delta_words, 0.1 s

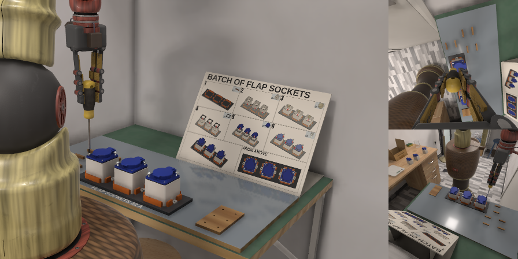R -263 306 1176, 0 100 0, 71 0 70, 31. Camera 559, 1 31 95, 100 -5 0

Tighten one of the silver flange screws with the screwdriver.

R up 3 ccw 3 close 9
